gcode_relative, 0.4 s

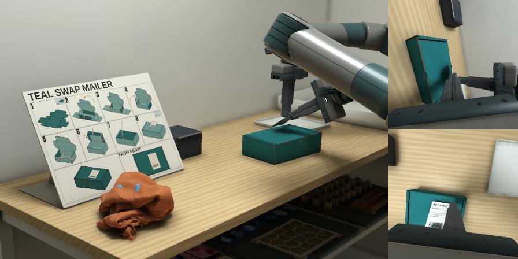R 700 -167 112, 5 -1 -100, -17 -99 0, 0. L 638 -114 127, 85 -15 -50, 49 -9 87, 0. Base. Camera -263 1480 554, 61 -75 -26, -77 -63 1

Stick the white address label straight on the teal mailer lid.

T1 G91 G1 X-3.9 Y26.1 Z-7.0 A0.1 B0.0 C-0.2 S0.0
T2 G91 G1 X-8.7 Y1.4 Z-26.2 A0.0 B0.0 C0.0 S0.0
